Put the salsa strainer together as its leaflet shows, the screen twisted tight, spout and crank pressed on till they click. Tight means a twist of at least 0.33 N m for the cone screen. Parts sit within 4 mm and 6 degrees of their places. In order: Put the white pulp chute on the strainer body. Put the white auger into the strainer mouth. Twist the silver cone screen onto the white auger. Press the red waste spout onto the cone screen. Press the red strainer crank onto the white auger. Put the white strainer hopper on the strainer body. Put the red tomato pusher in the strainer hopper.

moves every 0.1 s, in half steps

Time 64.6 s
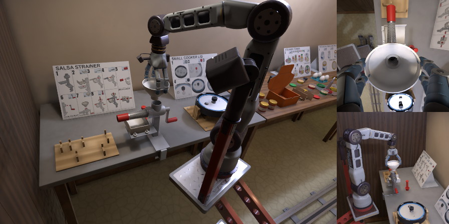C534 R497602455499600500455500589110t519436648i518562648m482565647r482436647e575518406

R511520499
R500524500
R500514500
R498506501
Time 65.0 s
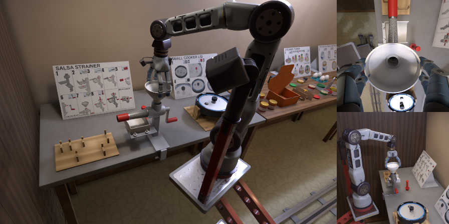C534 R498606455500600500455500589110t519436648i518562648m482565647r482436647e575518406

hold
R500500500
hold
R500502500
R498508501
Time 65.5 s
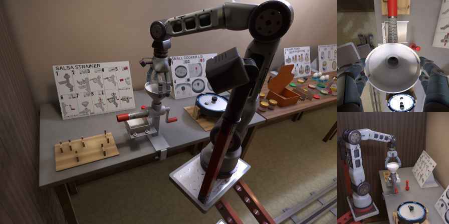C534 R498606455500600500455500589110t519436648i518562648m482565647r482436647e575518406

R496516502499500498500
R497522504
R499522503
R500524500
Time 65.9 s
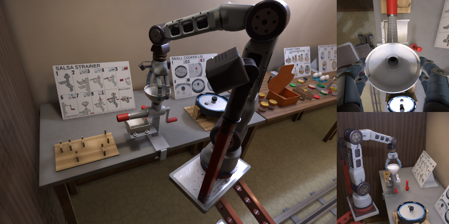C534 R498610456501600500455501589110t519436648i518562648m482565647r482436647e572518407

R500524500
R500516500
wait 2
R500502500t500510502i500484502m500483503r500518503
Rt500503501i500495501m500494501r500506501
R498504501t500499500i500501500m500501500r500499500
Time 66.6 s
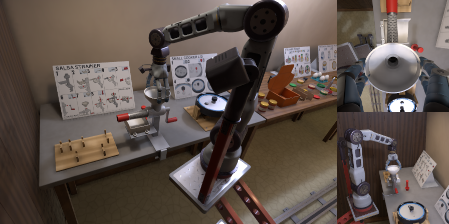C534 R498614456501600500455501589111t519436648i518563647m482565647r482435647e572518408

hold
R500502500i500501500m500501500r500499500
R500500500500502500500t500499500
R500500500t500497500i500503500m500503500r500498500
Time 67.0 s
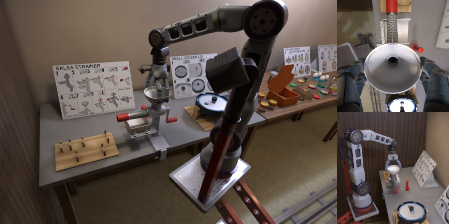C534 R498614456501600500455501589114t519434647i518565647m482567647r482433647e571518408

R500498500t500492499i500507500m500506500r500493500
R500486500i500508500m500506500r500493500
R500474500
R500470500t499499500
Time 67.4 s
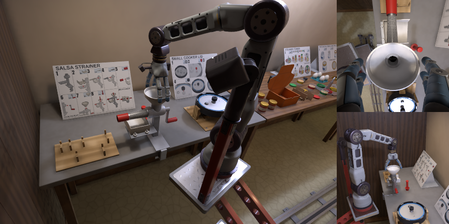C534 R498611456501600500456501590126t519426646i518573647m482574647r482426646e572518407

R500476500i500501500
R500486500
hold
hold
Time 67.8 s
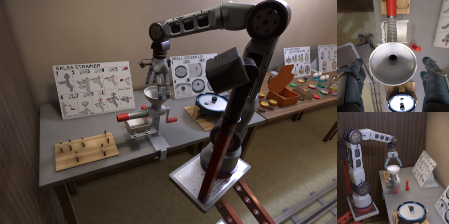C534 R497608456501600500456501590126t518426647i518574647m482574647r482426646e573518407

hold
R493486513t500504500i500496500m500497500r500504500
R481474528t500507500i500493500m500493500r500507500
R466478552t500510500i500490500m500490500r500510500
